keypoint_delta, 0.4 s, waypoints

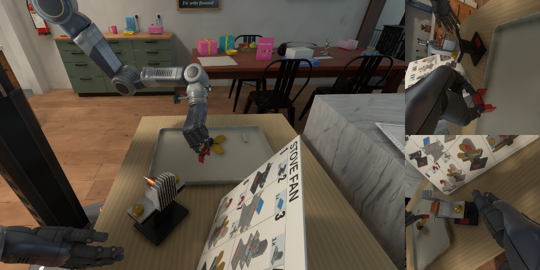R -235 374 266, 28 29 91, 74 54 -40, 29, tips 55 104 74, 27 143 97, 4 154 102, -18 145 97, -40 123 85. L 1 406 526, 43 87 -25, 50 0 87, 10, tips 15 -29 124, 15 -63 125, 7 -45 63, -10 -42 56, -22 -41 51. Base. Camera 497, 0 56 83, 100 1 0

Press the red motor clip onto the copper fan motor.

R500500500t500500500i500501500m500500500r500500500l500500500 L492469461494500490503500507t501485495i502514495m500500500r499500499l501501501
